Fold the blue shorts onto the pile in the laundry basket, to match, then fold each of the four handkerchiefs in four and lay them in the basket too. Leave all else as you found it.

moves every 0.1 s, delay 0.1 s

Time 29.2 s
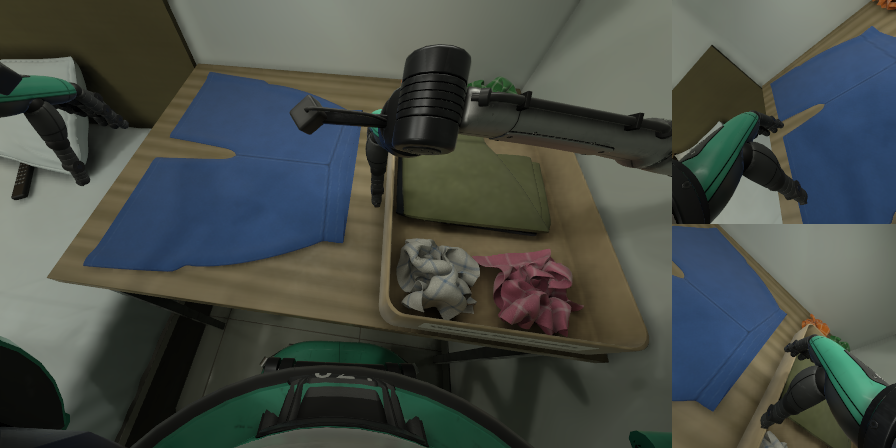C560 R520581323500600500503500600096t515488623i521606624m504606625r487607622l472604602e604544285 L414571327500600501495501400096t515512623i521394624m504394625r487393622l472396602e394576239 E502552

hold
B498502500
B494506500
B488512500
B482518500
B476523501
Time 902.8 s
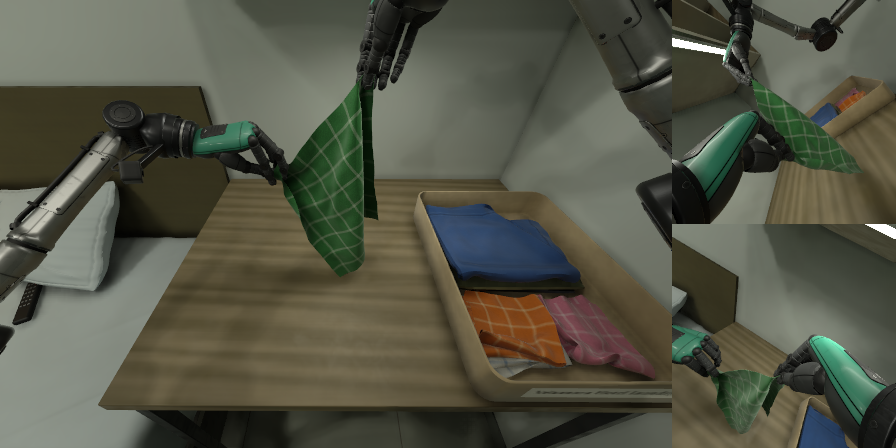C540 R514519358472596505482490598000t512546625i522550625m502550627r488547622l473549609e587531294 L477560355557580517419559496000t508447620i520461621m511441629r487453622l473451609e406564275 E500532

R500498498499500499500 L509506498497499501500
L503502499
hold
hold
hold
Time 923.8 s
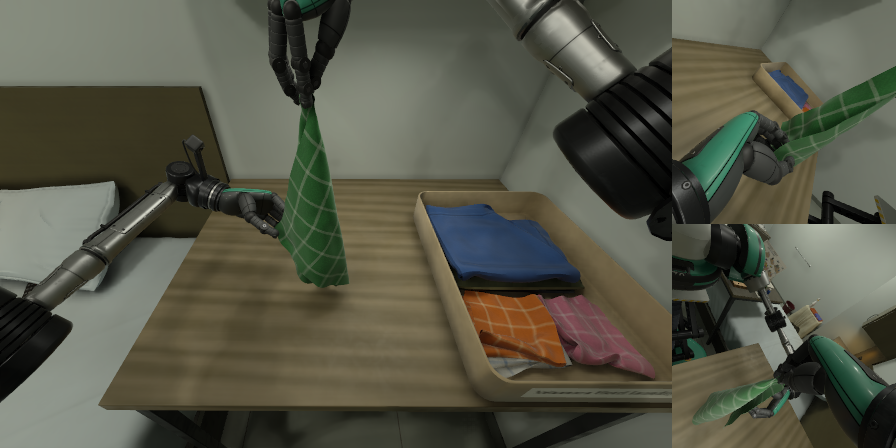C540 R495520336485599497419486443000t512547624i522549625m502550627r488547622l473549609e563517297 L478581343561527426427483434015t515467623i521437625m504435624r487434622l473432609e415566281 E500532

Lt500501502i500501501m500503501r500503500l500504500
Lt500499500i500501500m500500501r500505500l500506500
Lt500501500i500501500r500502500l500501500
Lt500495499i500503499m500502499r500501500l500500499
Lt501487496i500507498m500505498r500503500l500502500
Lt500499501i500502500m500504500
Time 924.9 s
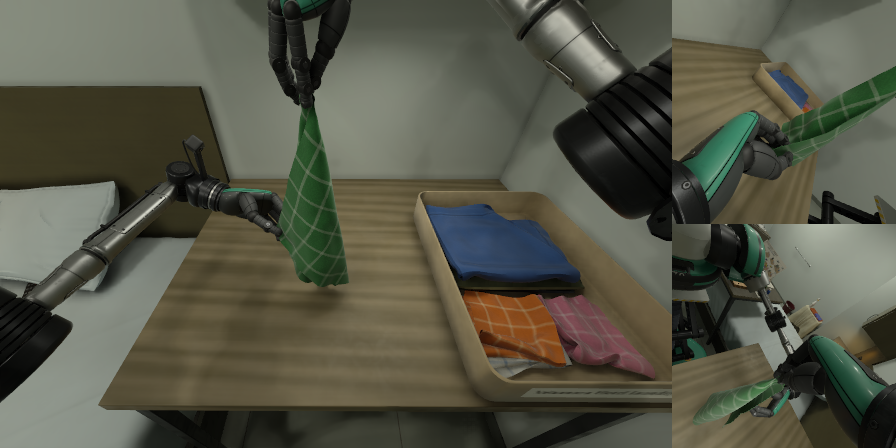C540 R495520336485599497419486443000t512547624i522549625m502550627r488547622l473549609e563517297 L478581343561527426427483434002t516460623i521443625m504441625r488442622l473441609e415566281 E500532

Li500499500l500498500
Lt499502502i500502501m500503501r500505499l500504500
Lt499498501m500505500
Lt500496500i500504500m500506499
Lt500495500i500506500m500506500r500503500l500504500
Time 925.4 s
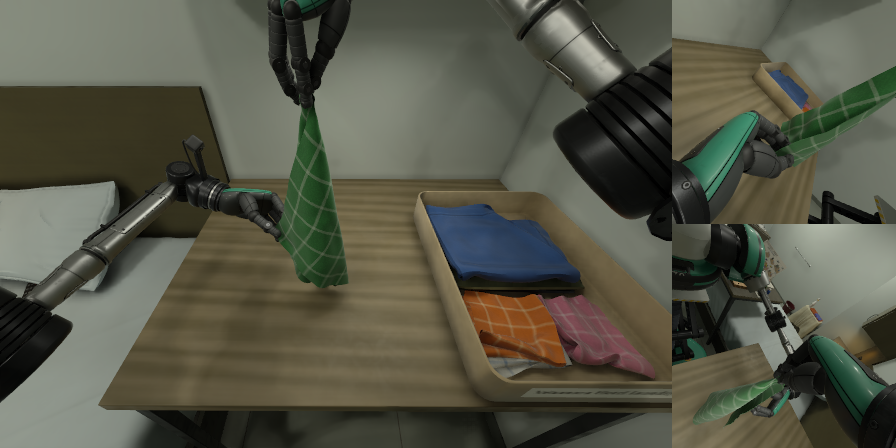C540 R495520336485599497419486443000t512547624i522549625m502550627r488547622l473549609e563517297 L478581343561527426427483434001t515461625i521445626m504445626r487447621l472444609e415566281 E500532

Lt501493498i500504499m500502499r500504500l500503500
Lt502479491i499512495m501505497r500504500l500505500
Lt504466482i498520490m501510495r500504500l500504500
Lt505462479i498522489m501511495
Lt505464480
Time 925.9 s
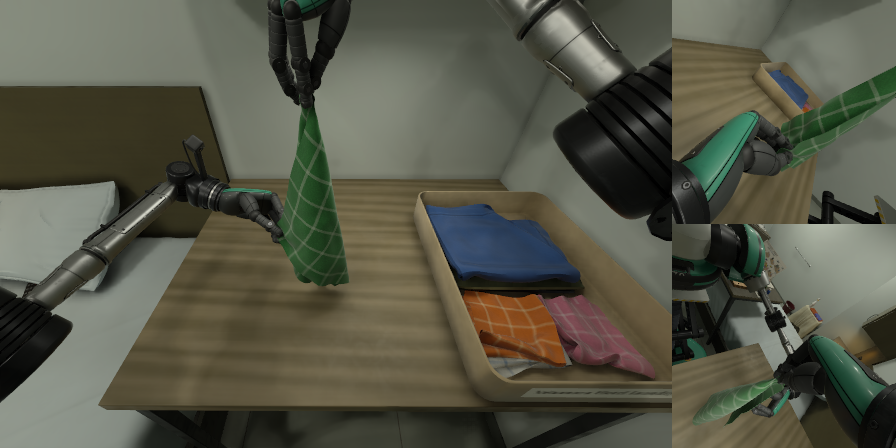C540 R495520336485599497419486443000t512547624i522549625m502550627r488547622l473549609e563517297 L478581343561527426427483434000t515457624i521446626m504449625r487452621l472450609e415566281 E500532

hold
hold
hold
hold
hold
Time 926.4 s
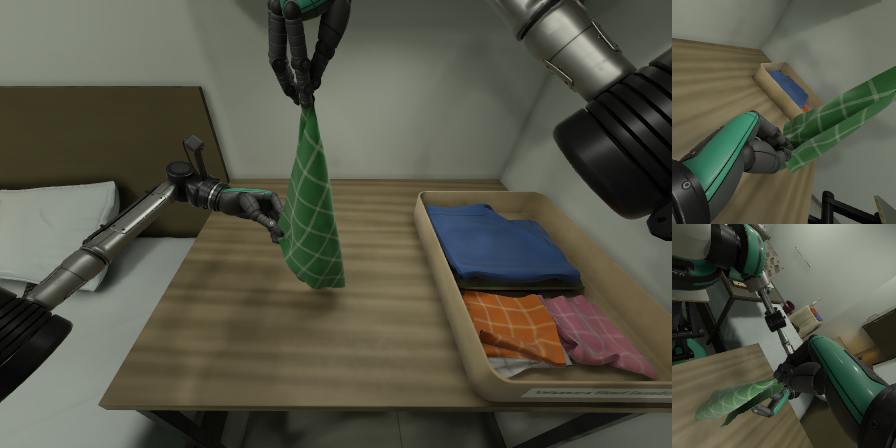C540 R495520336485599497419486443000t512547624i522549625m502550627r488547622l473549609e563517297 L478581343561527426427482434000t514453623i521446626m504449625r487453621l472451609e415566281 E500532

hold
hold
hold
hold
hold
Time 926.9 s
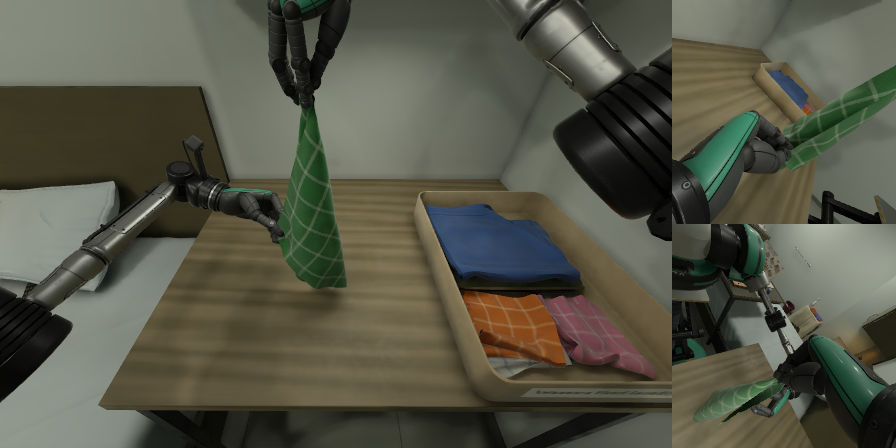C540 R495520336485599497419486443000t512547624i522549625m502550627r488547622l473549609e563517297 L478581343561527426427483434000t514453623i521445626m504449625r487453621l472451609e415566281 E500532

hold
hold
hold
hold
hold
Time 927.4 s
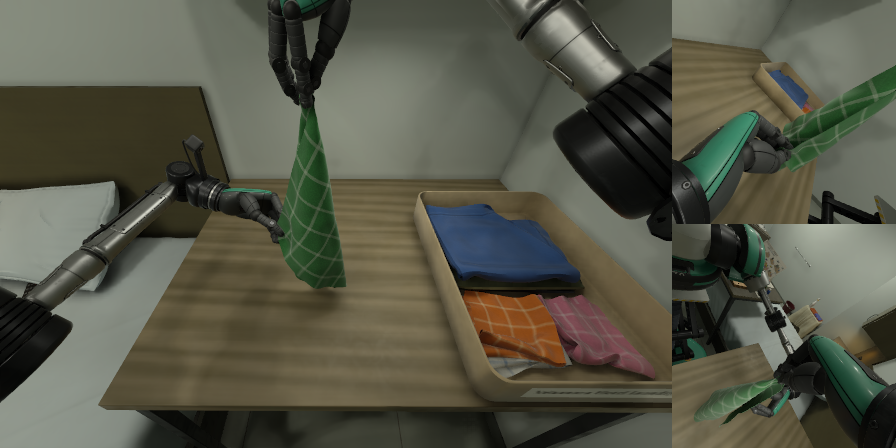C540 R495520336485599497419486443000t512547624i522549625m502550627r488547622l473549609e563517297 L478580343561527426427483434000t514453623i521446626m504449625r487453621l472451609e415566281 E500532

hold
hold
hold
hold
hold
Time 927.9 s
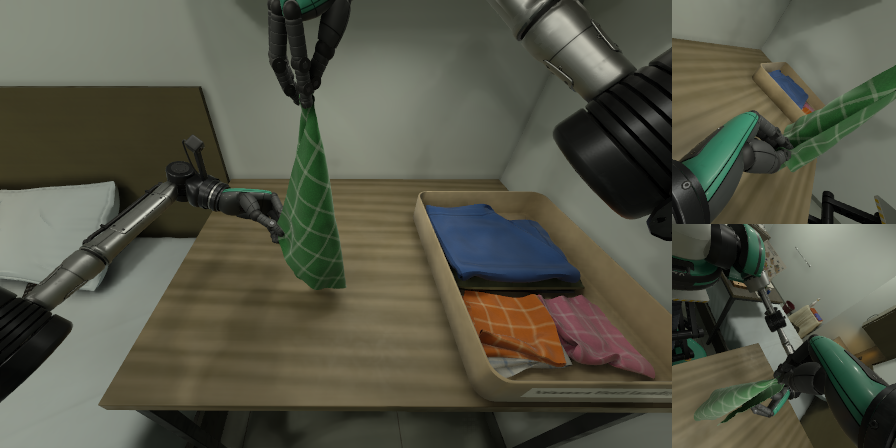C540 R495520336485599497419486443000t512547624i522549625m502550627r488547622l473549609e563517297 L478580343561527426427483434000t514453623i521446626m504449625r487453621l472451609e415566281 E500532

hold
hold
hold
hold
hold
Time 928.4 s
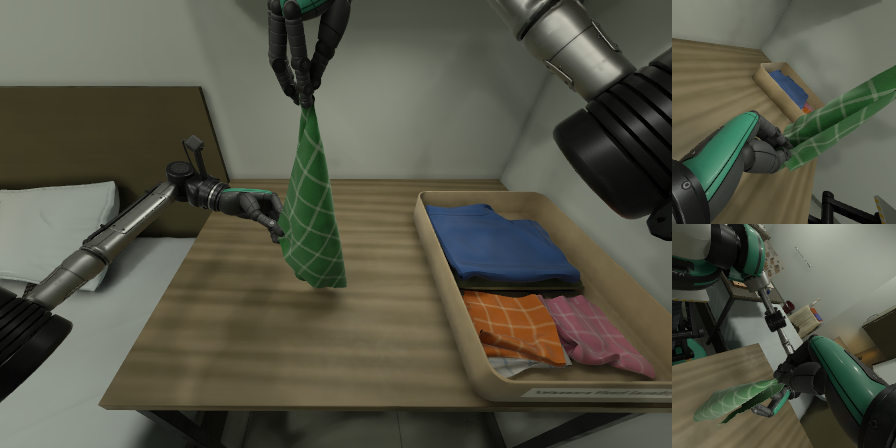C540 R495520336485599497419486443000t512547624i522549625m502550627r488547622l473549609e563517297 L478580343561527426427483434000t514453623i521446626m504449625r487453621l472451609e415566281 E500532

hold
hold
hold
hold
hold
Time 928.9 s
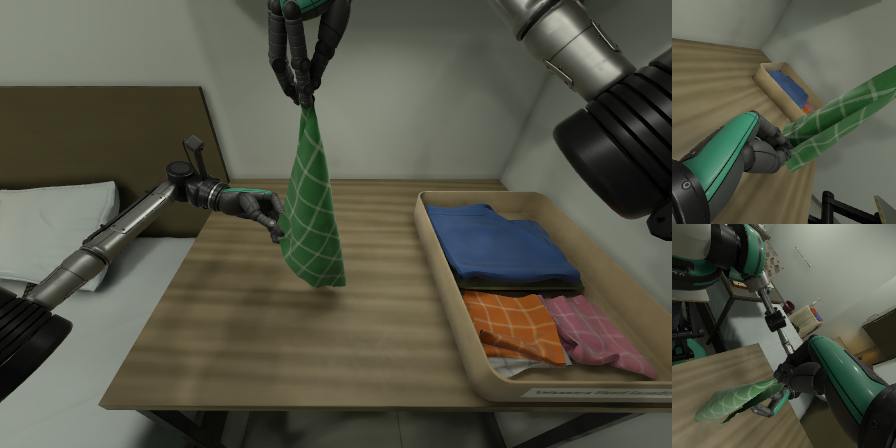C540 R495520336485599497419486443000t512547624i522549625m502550627r488547622l473549609e563517297 L478580343561527426427483434000t514453623i521446626m504449625r487453621l472451609e415566281 E500532

hold
hold
hold
hold
L499498500501499500500
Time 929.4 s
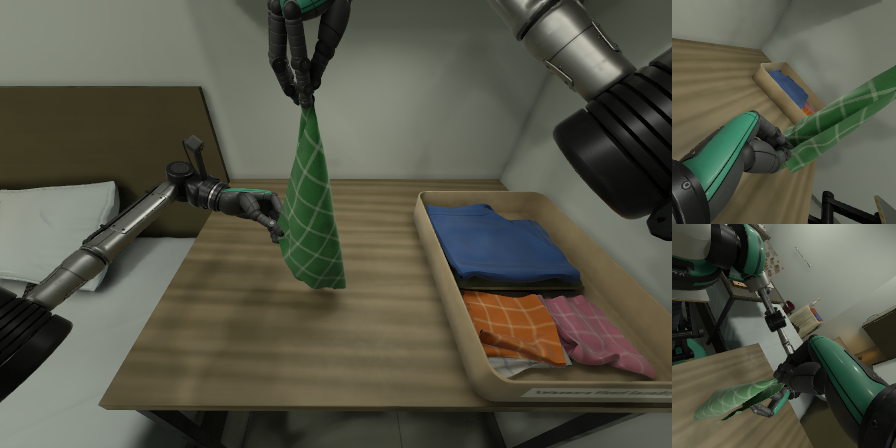C540 R495520336485599497419486443000t512547624i522549625m502550627r488547622l473549609e563517297 L478580343561527426427483434000t514453623i521446626m504450625r487453621l472451609e415566281 E500532

R504500502498506500500 L494493501502497501500
R507501504496513499500 L489488501504494502500
R510501505496516499500 L486485501505492502500
R510501505496517500500 L486484501505492502500
R509501505495517500500 L486484502505492502500
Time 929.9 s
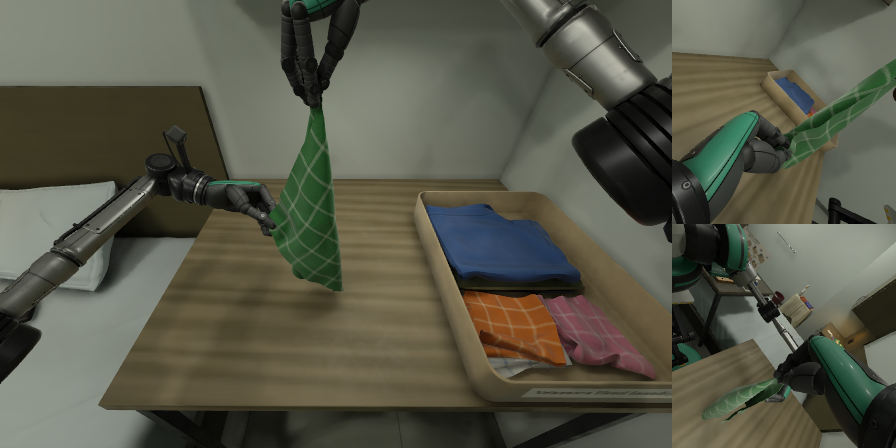C540 R498520338485599495410484460000t512547624i522549625m502550627r488547622l473549609e568519297 L473576344567533433434485427000t515453623i521445626m504449625r487453621l472451609e410566278 E500532

R509501505495517500500 L486485502505492502500
R509501505495517500500 L486486502505492501500
R509501505495517500500e520502496 L486485502505492501500
R509501505495517500500e520499495 L487484501506492502500
R510501505495517500500e519500495 L487484501506492502500
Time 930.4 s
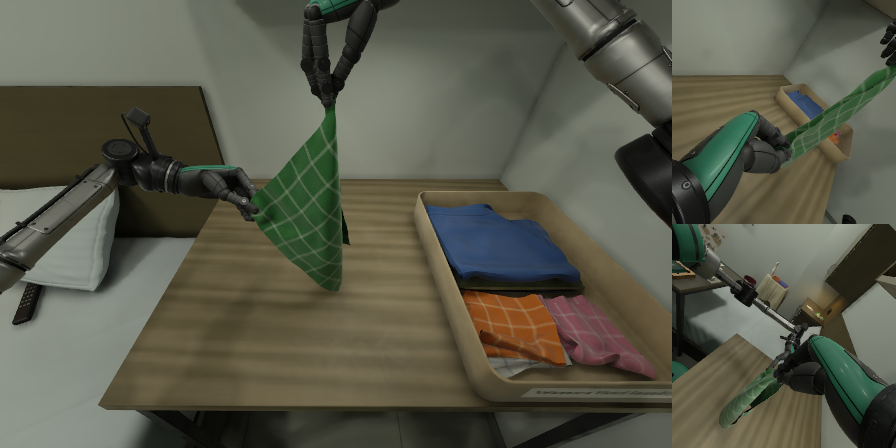C540 R502521340483598491402482491000t512547624i522550625m502550627r488547622l473549609e578522295 L466568346574541447446490417000t515453623i521446626m504449625r487453621l472451609e401563271 E500532

R510502506496517501500e517506496 L488484502506492504500
R509504508496517502500e516507496 L490483504506492506500
R508504508496517502500e517506494 L492482504507492507500
R508505508497517502500e518504493 L492483503507492507500
R508505508497517503500 L492483503507491507500
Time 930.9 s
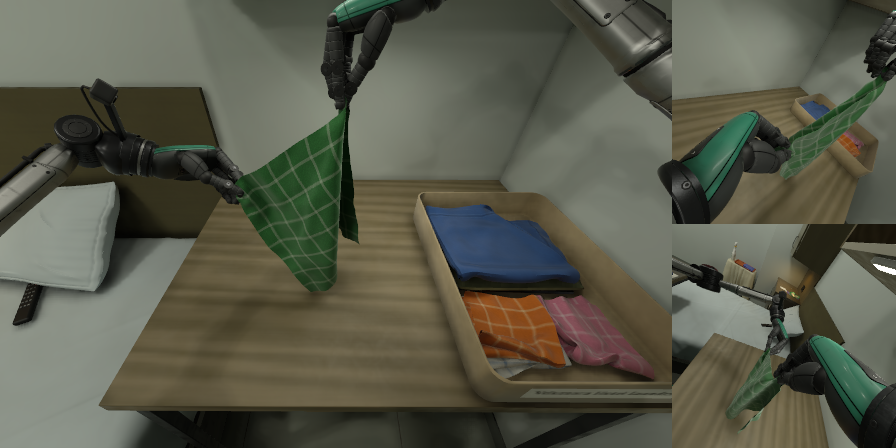C540 R506523344478597489405481523000t512546624i522550625m502550627r488547622l473549609e588524293 L461560348576553464459496409000t515453623i521446626m504449625r487453621l472451609e394559266 E500532

R509504508497517503500 L492482504508491507500
R509505508496517502500 L492483504508491507500
R509504508496517502500 L492483504507492506500
R508504508497517503500 L493483503507492506500
R508505508497518503500 L493483503507492507500
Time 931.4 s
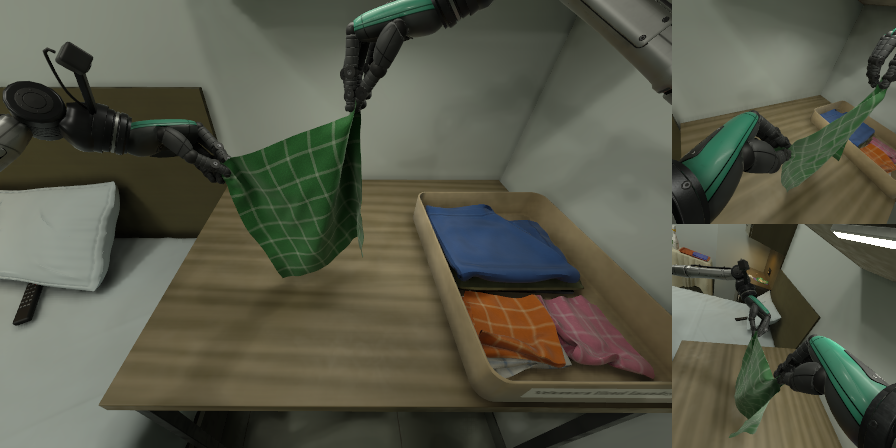C540 R511526349471595491417479552000t512546624i522549625m502550627r488547622l473549609e596526289 L457552351573566484474505404000t515453623i521446626m504449625r487453621l472451609e389553261 E500532

R507507508498518503500 L495485505507493509500
R506508508499518503500e515500490 L499486507507496509500
R506509508499518503500e514499490 L501488507507497509500e501490506
R506510508500518503500e512499491 L500488507507497510500
R505510508500518504500 L499487507507497510500
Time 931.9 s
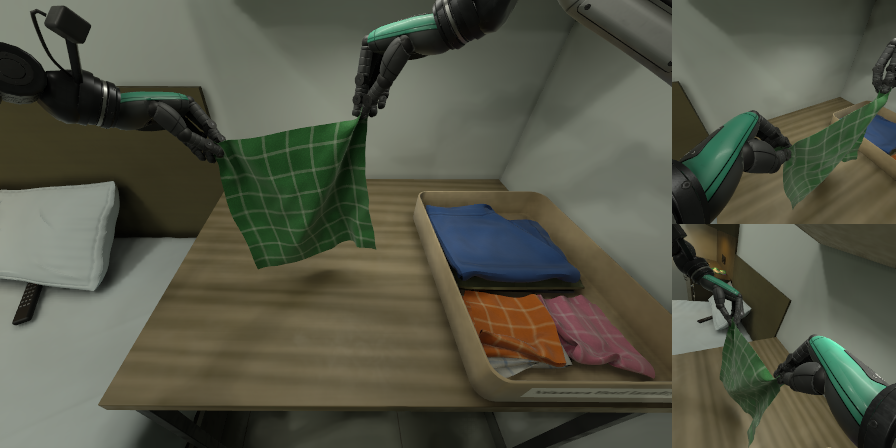C540 R514530354463593499440477577000t512546624i522549625m502550627r488547622l473549609e603527284 L455545355563578499482514403000t515453623i521445627m504449625r487453621l472451609e387548261 E500532

R505510508500518504500 L500488506507497510500
R505510509500518504500 L501489506507497510500
R505509509500518503500 L500488507507497510500
R505509508499519503500 L500488507507497509500
R505509508499518503500 L500489507506497509500
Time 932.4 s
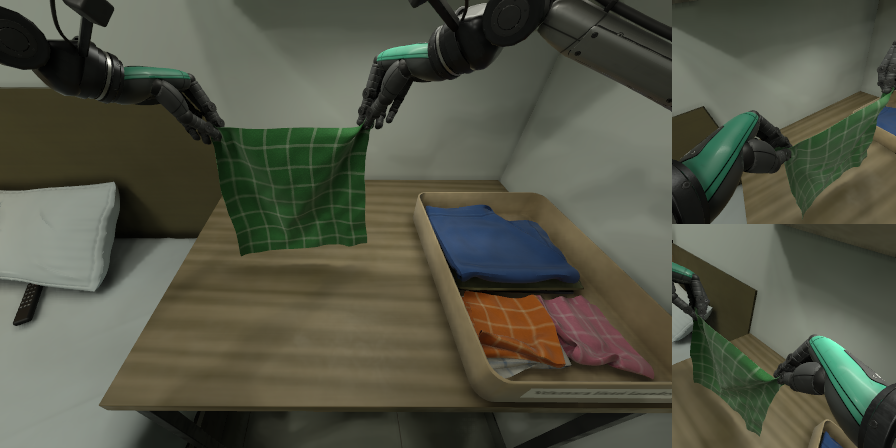C540 R516535359459590512470474592000t512546624i522549625m502550627r488547622l473549609e607528281 L454539359547587513484523404000t515453623i521445627m504450625r487453621l472451609e389544265 E500532

R503506505500511502500 L500493504504498506500
hold
hold
hold
hold
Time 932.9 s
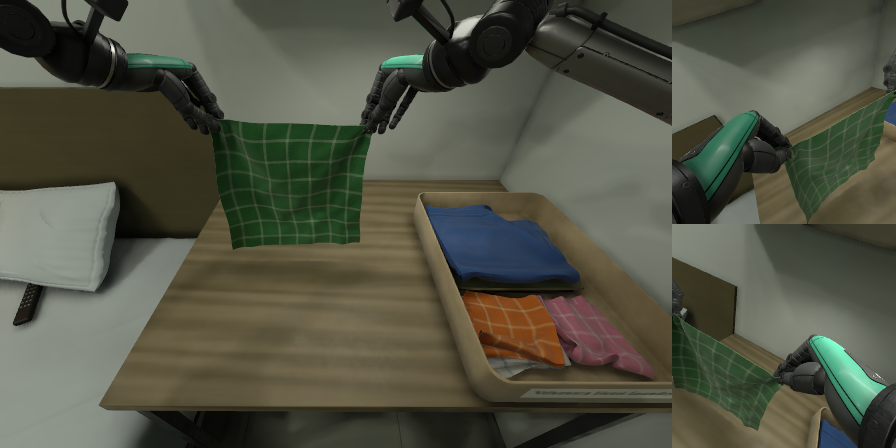C540 R517537361459589517483474595000t512546624i522549625m502550627r488547622l473549609e608528281 L454537361541590518484526405000t515453623i521445627m504450625r487453621l472451609e390543267 E500532

hold
hold
hold
hold
hold
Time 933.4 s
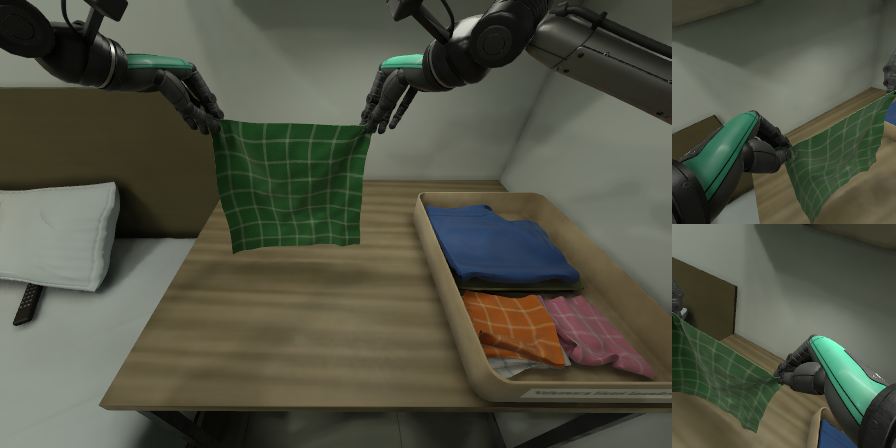C540 R517537361459589517483474595000t512546624i522549625m502550627r488547622l473549609e608528281 L454537361541590518484526405000t515453623i521445627m504450625r487453621l472451609e390543267 E500532

hold
hold
hold
hold
hold
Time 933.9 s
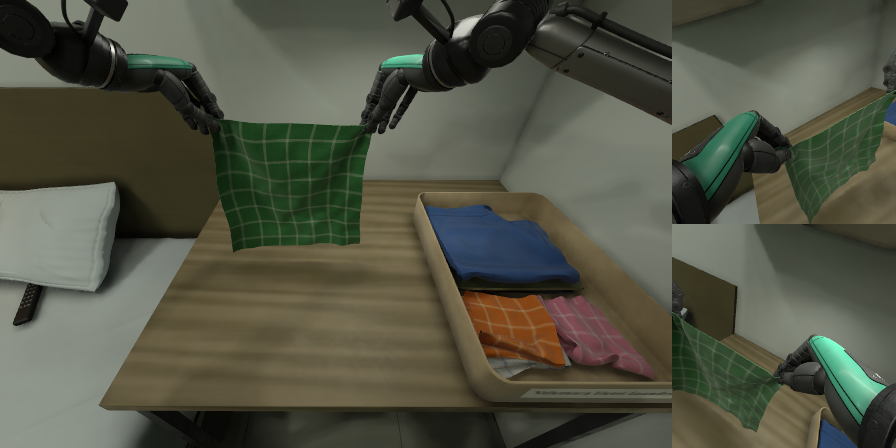C540 R517537361459589517483474595000t512546624i522549625m502550627r488547622l473549609e608528281 L454537361541590518484526405000t515453623i521445627m504450625r487453621l472451609e390543267 E500532

hold
R500506507 L501506508
R500512515 L501512515
R500516520e493502506 L500516519
R500515520 L500516520
R501515518 L500515519
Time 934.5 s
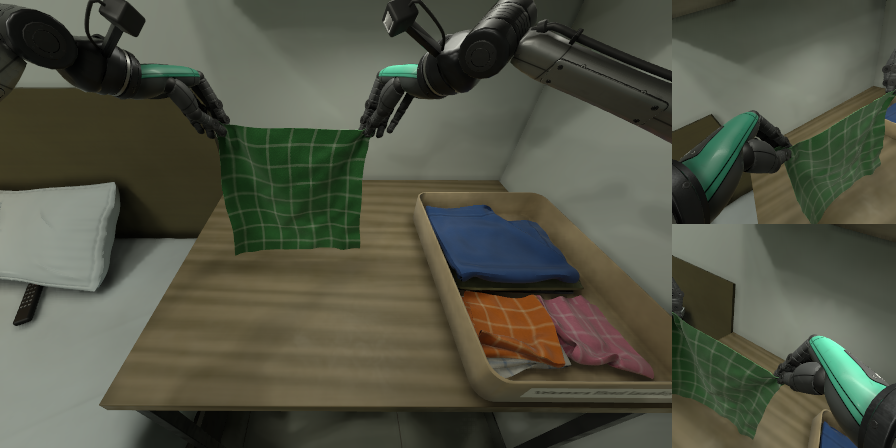C540 R517542366459590517482474595000t512547624i522549625m502550627r488547622l473549609e606529283 L454541366541590517484526405000t515453623i521445627m504450625r487453621l472451609e392544269 E500532

R501515518 L500514518500500500500
R500515519 L500514518
R500515517 L500515517
R500514505 L500514506
R501512493500501500500 L500512493
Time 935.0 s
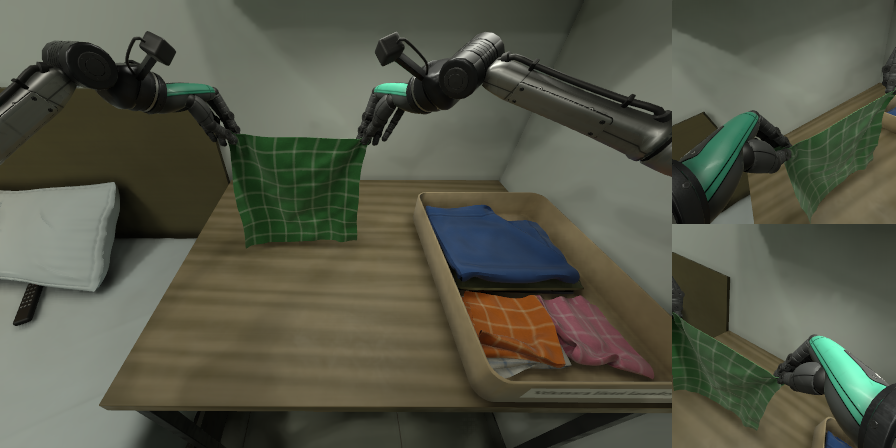C540 R517550376459590517482474595000t512547624i522549625m502550627r488547622l473549609e602532286 L454549376541590517484525405000t515453623i521445627m504450625r487453621l472451609e397547274 E500532

R500510486 L500510486
R500510485 L500510485
R500511486 L500511486
R500511487 L500512486
R499509483499500499500 L500509482
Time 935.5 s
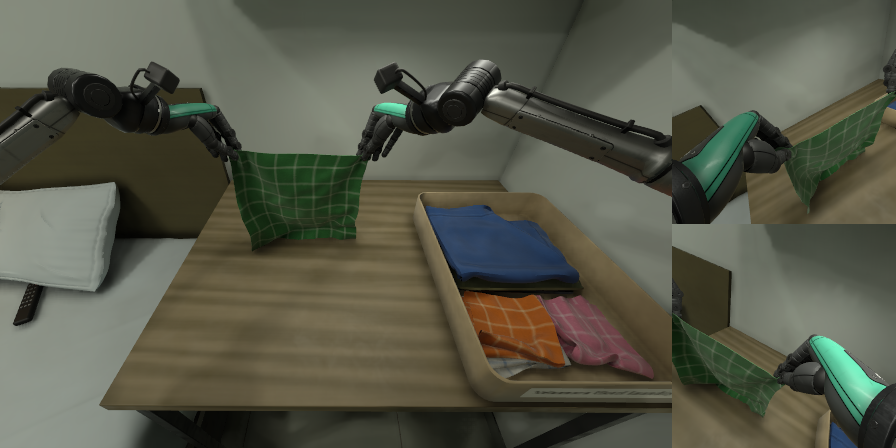C540 R517556371459589517483474595000t512547624i522549625m502550627r488547622l473549609e605535284 L454556371541590518484526405000t515453623i521445627m504450625r487453621l472451609e393550269 E500532

R500507477498500499500 L500506477499500501500
R500505474498500499500e511498491 L500505474498500502500
R500505473498500499500e510497491 L500505474498500502500e488493483
R500505474498500498500 L500505475498500502500
R499505475498500498500 L500504475
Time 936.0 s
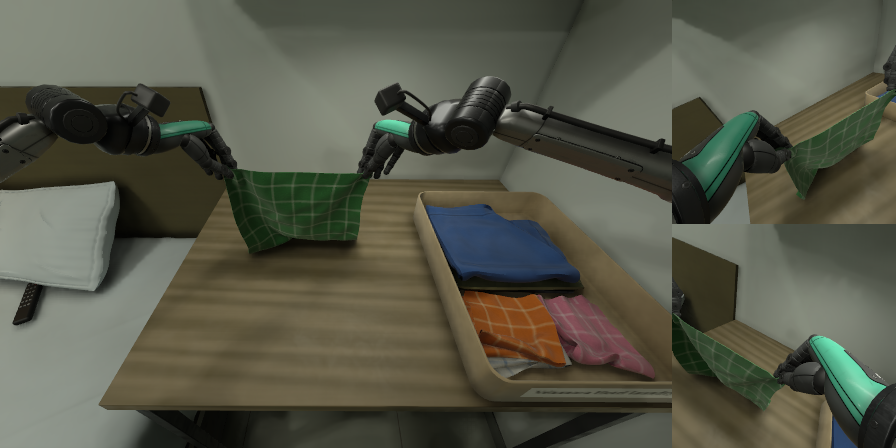C540 R517560359460590515483476596000t512547624i522549625m502550627r488547622l473549609e611535279 L454560359539591516484524404000t515453623i521445627m504450625r487453621l472451609e387549260 E500532

R499506475 L501506474498500501500
R499505474498500499500 L500506474498500501500
R500506472497501498500 L500506473497500502500
R500507471497501498500 L500507471497500502500
R499508470497500498500 L501507470497500502500
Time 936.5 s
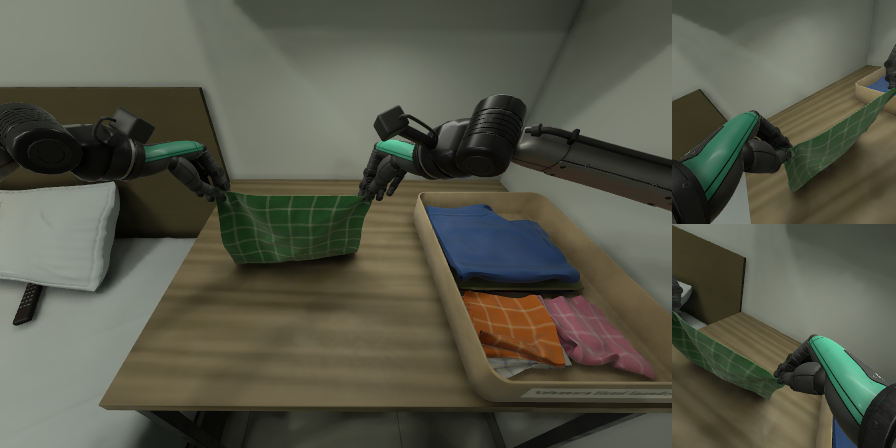C540 R517563345463592513483480596000t512547624i522550625m502550627r488547622l473549609e615536275 L454563345536592513484520403000t515453623i521445627m504450625r487453621l472451609e381545249 E500532

R499508470497500498500e506497493 L501507470497500502500
R499507470496500497500 L500507470497500502500
R500508472496500497500 L500508471496500502500
R499511478495500498500 L500511478495500502500
R499516484494500499500 L500515484494500502500
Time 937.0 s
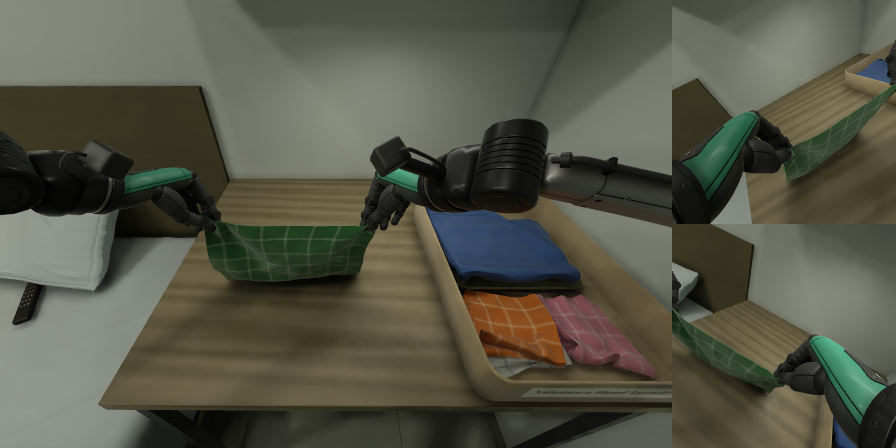C540 R517567329467594508483486597000t512547624i522550625m502551627r488547622l473549609e618535271 L454567329533594509484515402000t515453623i521445627m504450625r487453621l472451609e378538238 E500532

R500518488493500499500 L500518488493501501500
R500518489493500499500 L500518489493501501500
R500517488494500499500 L500517488494500501500
R500516488494500498500 L501517488494500501500
R500516491495500498500 L501517491494500501500
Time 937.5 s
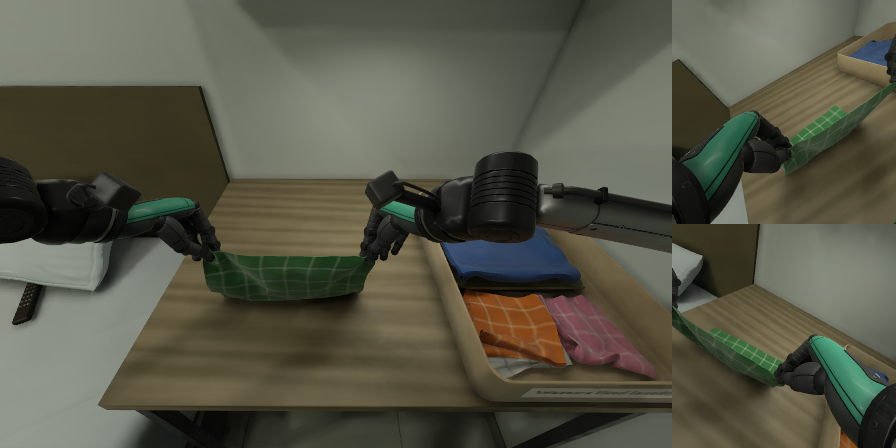C540 R517576322468595497482497598000t512547624i522550625m502551627r488547622l473549609e619538270 L454576321531595498483504401000t515452623i521445627m504450625r487453621l472451609e377536235 E500532

R500517494495500499500 L500516494495500501500
R500517496496500500500 L499516496496500501500
R500516496496500500500e499502500 L500516496496500501500
R500516495496500499500 L500516496496500501500
R500514496496500499500 L500514496497500501500
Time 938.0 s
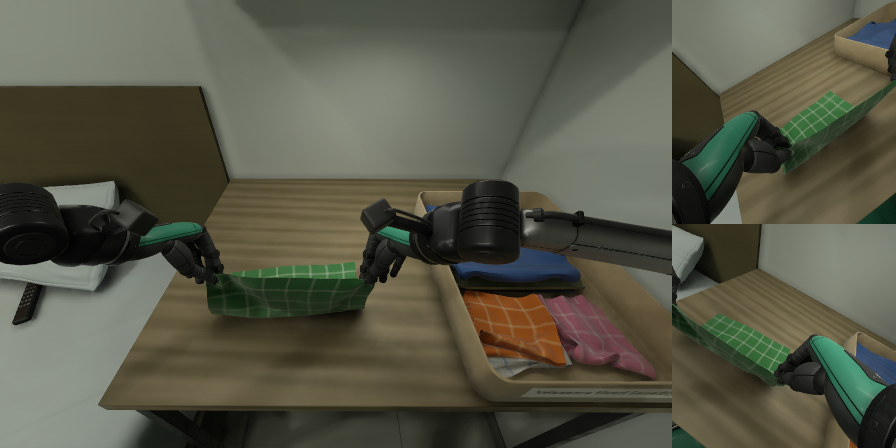C540 R517585318470595489482505598000t512547624i522550625m502551627r488547622l473549609e618540270 L454585318530595490483494402000t515452623i521445627m504450625r487453621l472451609e377538236 E500532

R499510497 L500510497
hold
R500500500
hold
hold
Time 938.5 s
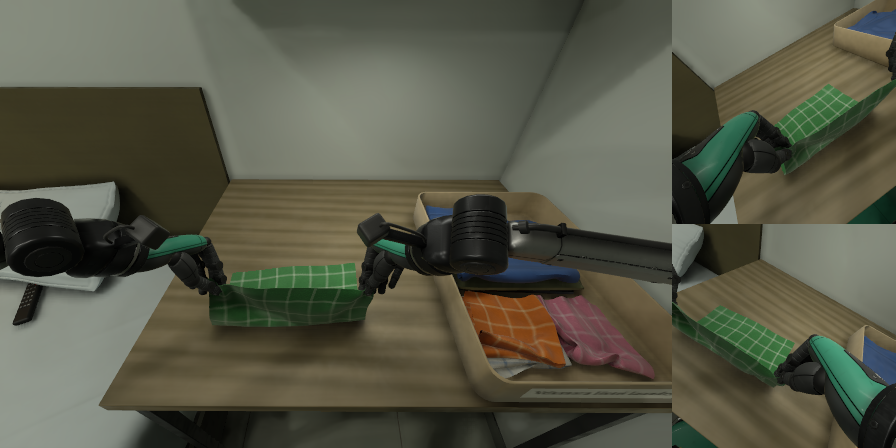C540 R517590317471595486482509598000t512547624i522550625m502551627r488547622l473549609e618542271 L454590317529595487483492402000t515452623i521445627m504450625r487453621l472451609e378539236 E500532

hold
hold
hold
R498504506499499500500 L498504502499498500500
R496509513498498500500 L496509504498497500500
R494511517498497499500 L495511505497496500500
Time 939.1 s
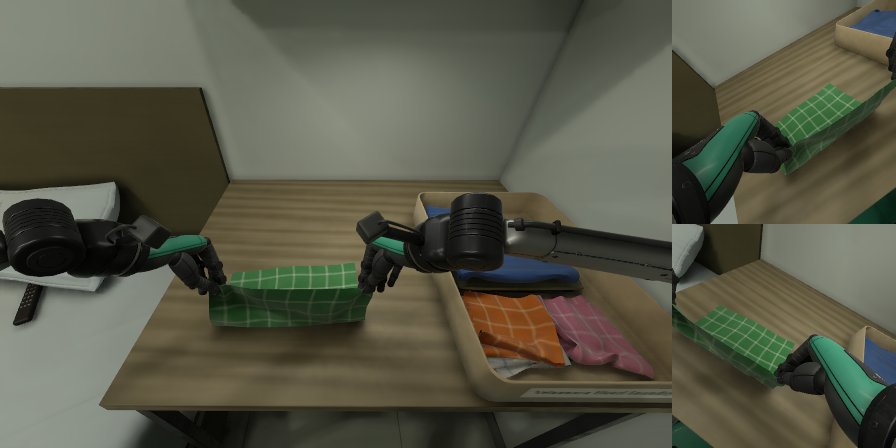C540 R517591319471594485481510598000t512547624i522550625m502551627r488547622l473549609e617542272 L454591317529595487485491402000t515452623i521445627m504450625r487453621l472451609e377540237 E500532

R494511517498497499500 L494511506497496500500
R495511517498497500500 L494511505498496501500
R496510516498497500500 L495511506498496501500
R497509515498498499500 L498509508498498501500
R498509514498499498500 L498508512497499502500
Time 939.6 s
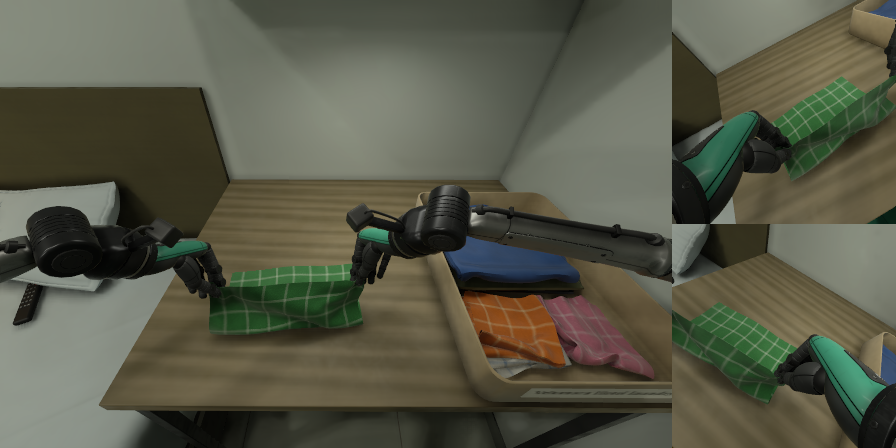C540 R514597327473594479476514596000t512547624i522550625m502551627r488547622l473549609e612544277 L451597320529594484492486401000t515452623i521445627m504450625r487453621l472451609e378542239 E500532

R498509514497500497500 L499508514497500502500
R499508514497500497500e490498510 L499509514497500502500
R499508514498500498500 L499509513497500502500e506509515
R499508513498500498500 L499508513497500502500
R499508512498500497500 L499508513498501502500
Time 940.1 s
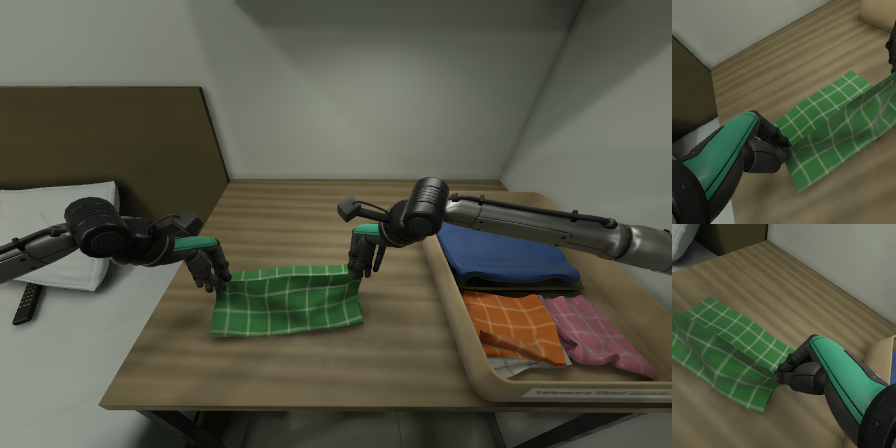C540 R513601334477594474476520595000t512547624i522550625m502551627r488547622l473549609e607545281 L450601327526594478492480402000t515452623i521445627m504450625r487453621l472451609e381549246 E500532

R499509512498500497500 L500510512498501503500
R498510512497500497500 L499510512497500503500
R499510512497500497500 L499509512497500503500
R499510512498499497500 L499509512498500503500
R499510512498499497500 L500510512498501503500
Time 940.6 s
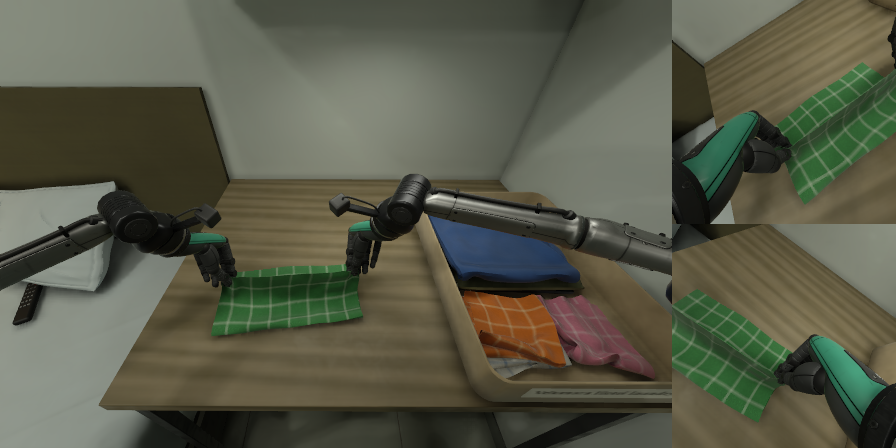C540 R512606341482594469476526594000t512547624i522549625m502551627r488547622l473549609e600546286 L450606333522594473492474404000t515452623i521445627m504450625r487453621l472451609e385554254 E500532

R499510511498500497500 L500510511497501502500
R499510510498500497500 L499510511497500502500
R498511510498500498500 L499510511497500502500
R499511510498500498500 L500510510497500502500
R499510510497499498500 L500510510497500502500
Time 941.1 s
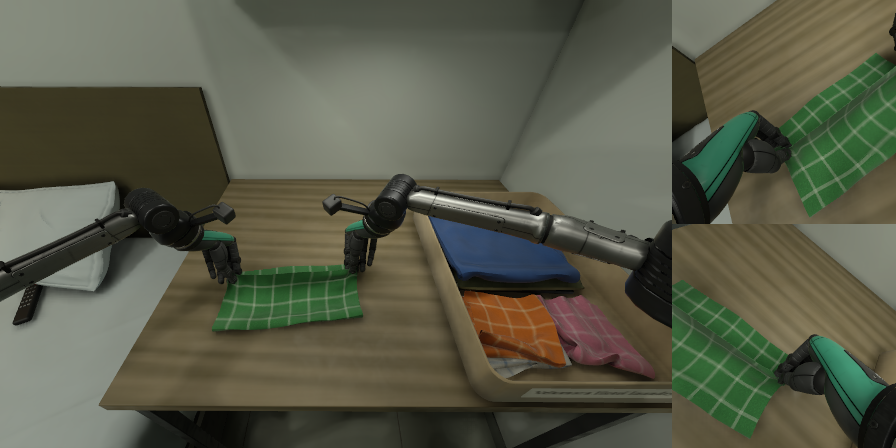C540 R512612347487593465477531592000t512547624i522549625m502551627r488547622l473549609e594548289 L449612339518593468492468405000t515452623i521445627m504450625r487453621l472451609e390558260 E500532

R499509510497499498500 L499510509498501502500
R499506506499500498500 L499506506
R500502502 L500502502
hold
hold
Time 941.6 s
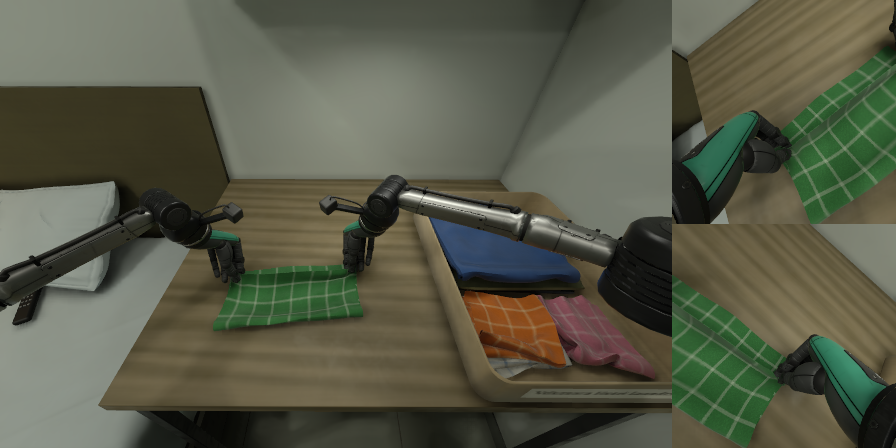C540 R512615350490592463477535591000t512547624i522549625m502551627r488547622l473549609e589550291 L449615342516592465492466406000t515452623i521445627m504450625r487453621l472451609e394560264 E500532

hold
hold
hold
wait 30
R499502504499500499500 L499502504499500500500
R498504509498500499500 L499504507498500501500
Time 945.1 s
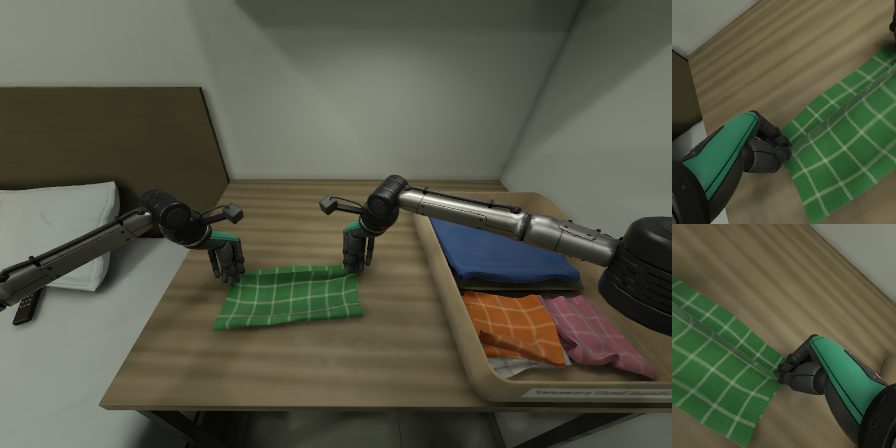C540 R512615350490592463477534591000t512547624i522549625m502551627r488547622l473549609e589549292 L449615343516592465492466406000t515452623i521445627m504450625r487453621l472451609e393560264 E500532

R497506511498499499500 L499506509497500501500
R498506511498499498500 L499506509498500501500
R499505508 L499505507499500501500
R500504504 L499504504
R500503501
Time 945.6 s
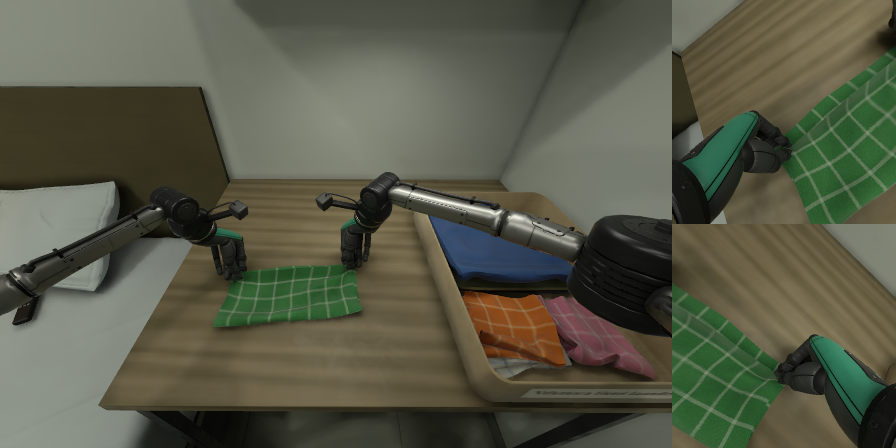C540 R510618355493591460477538590000t512547624i522549625m502551627r488547622l473549609e582551294 L448618347514591462493462408000t515452623i521445627m504450625r487453621l472451609e397561268 E500532

hold
hold
L500500500
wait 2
R500500501t508536480 L500499501t504470482
R500499502t506528486i497483492m503488493r500501500 L500498503t503478488i499519491m500506496r500498500l500499500
R500498503t504507496i499496497m502497496r500506500l500505500 L500497504t501498498i500506497m500497499r500492500l499492500
